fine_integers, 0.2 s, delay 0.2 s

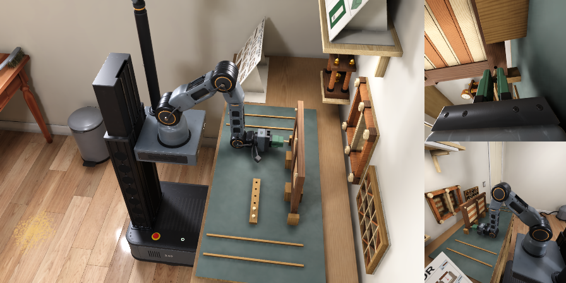R 549 -13 71, 100 0 0, 0 0 -100, 11. Base. Camera 459 -1241 1322, -12 69 -72, 99 14 -3
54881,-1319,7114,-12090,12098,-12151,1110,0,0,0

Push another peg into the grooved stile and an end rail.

55971,-1344,7124,-12142,12172,-12100,607,2,0,-1
